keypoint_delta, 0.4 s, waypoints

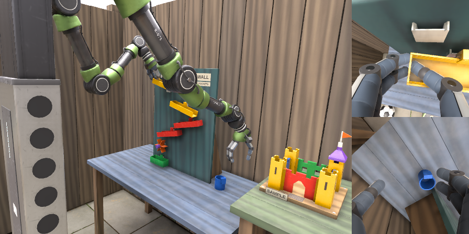R 331 388 1044, 0 100 0, -96 0 -27, 78, tips 0 -48 146, 12 47 147, -12 47 146. L -124 29 1407, 22 79 57, 72 27 -64, 0, tips 0 6 144, 12 -7 146, -12 -7 146. Base. Camera 588, 1 18 98, 100 -4 0

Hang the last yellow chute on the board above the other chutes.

R500500500505501502496500499t500500500i500500500m500500501 L509514507498498503498498502t500474484i500525486m500525486 B500500500
